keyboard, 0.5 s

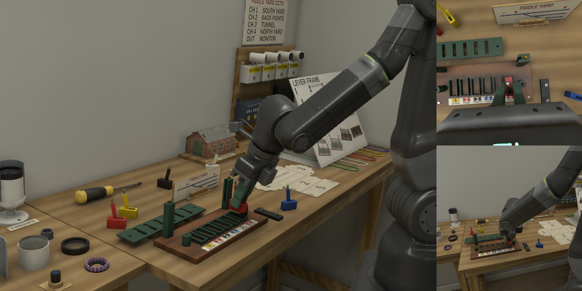R 82 428 1049, -28 94 20, 58 0 81, 15. Base. Camera 486, 2 28 96, 100 -8 0

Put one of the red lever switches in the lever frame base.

> f13 s1 x15
